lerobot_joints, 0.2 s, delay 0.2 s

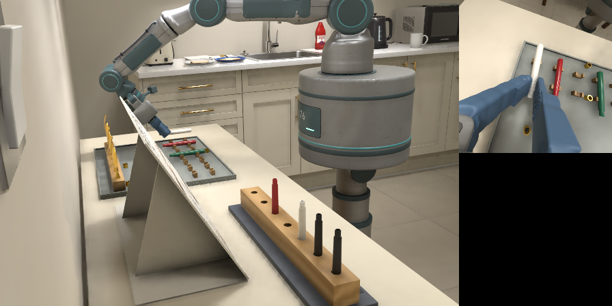R joints 23 80 47 -14 88 -18, 553 -284 54, -61 0 -79, 0 100 1, 9. Torso joints 275. Base. Camera 785 1216 444, -28 -91 -30, -95 30 -4
{"j1.pos": 22.9, "j2.pos": 80.4, "j3.pos": 47.1, "j4.pos": -13.6, "j5.pos": 87.9, "j6.pos": -18.2, "grip.pos": 10, "t1.pos": 275.3, "forward.pos": 0.0, "left.pos": 0.0, "turn_left.pos": 0.0}

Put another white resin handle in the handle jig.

{"j1.pos": 23.0, "j2.pos": 78.5, "j3.pos": 48.7, "j4.pos": -13.4, "j5.pos": 88.1, "j6.pos": -18.2, "grip.pos": 0, "t1.pos": 275.3, "forward.pos": 0.2, "left.pos": -0.2, "turn_left.pos": 0.0}
